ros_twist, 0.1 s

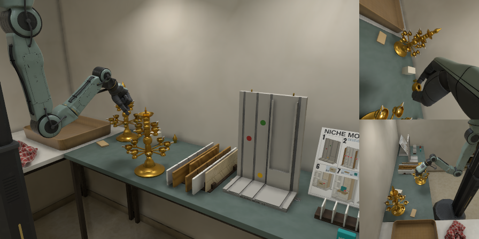R 547 -14 1093, 27 -35 -90, 80 61 0, 12, tips 20 35 148, 20 78 150, 8 54 76, -14 51 67. Base. Camera -460 -1142 1484, 76 58 -29, 60 -80 -3

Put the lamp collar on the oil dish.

twist: {linear: {x: 0.000, y: 0.000, z: 0.000}, angular: {x: 0.00, y: 0.00, z: 0.00}}
gripper: {position: 0.000}
thumb: {thumb_x: 0.000, thumb_y: 0.000, thumb_z: 0.000}
index: {index_x: 0.000, index_y: 0.000, index_z: 0.000}
middle: {middle_x: 0.000, middle_y: 0.000, middle_z: 0.000}
ring: {ring_x: 0.000, ring_y: 0.000, ring_z: 0.000}
cmd_vel: {linear: {x: -0.108, y: 0.000}, angular: {z: 0.00}}
